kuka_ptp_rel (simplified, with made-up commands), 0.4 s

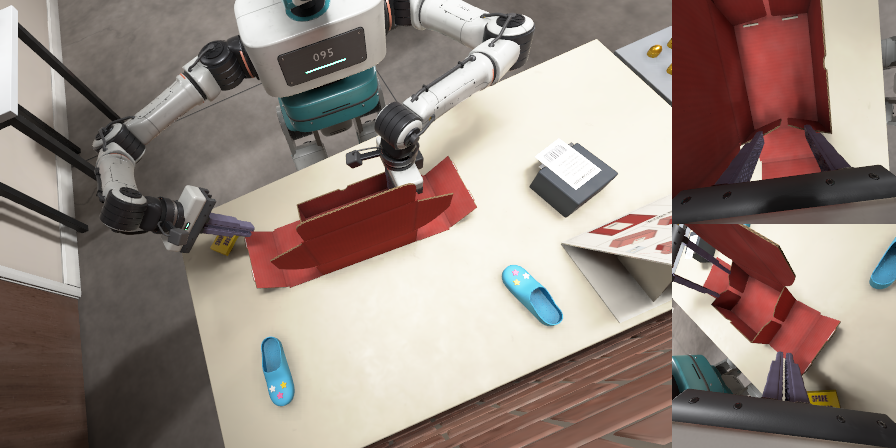R joints 89 65 -66 88 119 -100 6, 451 -290 954, -3 52 -85, 43 -76 -48, 5. L joints 103 20 -87 85 101 -98 -21, 479 63 912, 2 -1 -100, -100 -4 -2, 75. Torso joints 231. Base. Camera 846 -60 1673, -42 -4 -91, 27 95 -17

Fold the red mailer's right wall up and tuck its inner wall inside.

R: PTP_REL {A1 -5.38, A2 0.12, A3 -3.59, A4 -15.52, A5 0.72, A6 2.15, A7 1.89}
R: GRIP(7.3)
L: PTP_REL {A1 -0.14, A2 0.08, A3 -0.07, A4 0.15, A5 -0.11, A6 0.16, A7 0.04}
L: GRIP(76.1)
SET_torso({t1 1.6})
